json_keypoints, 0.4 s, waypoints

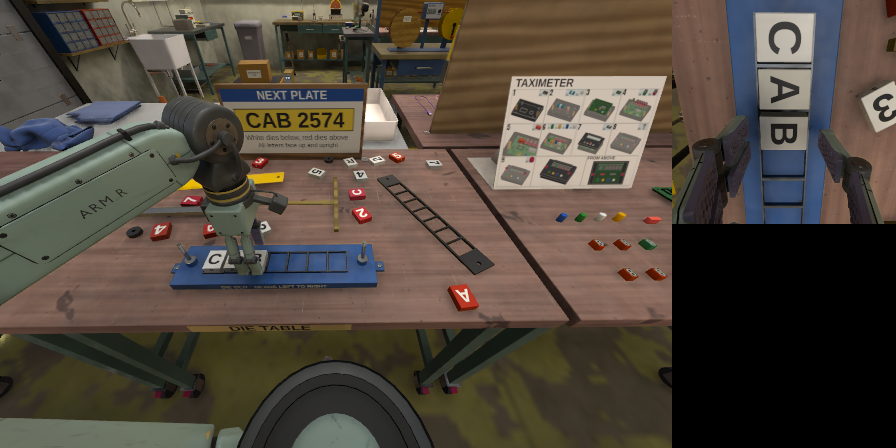R 525 163 56, 0 0 -100, 100 1 0, 64. Base. Head 0 45. Camera 237 0 422, 71 0 -71, 0 -100 0
{"arm": {"points": [524.7, 162.5, 176.3, 483.5, 162.1, 56.1, 567.1, 163.1, 56.5]}, "base": [0.0, 0.0, 0.000], "head": [-0.002, 0.783]}

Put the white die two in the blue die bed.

{"arm": {"points": [645.4, 69.4, 186.8, 608.0, 87.7, 66.7, 683.1, 50.8, 66.9]}}
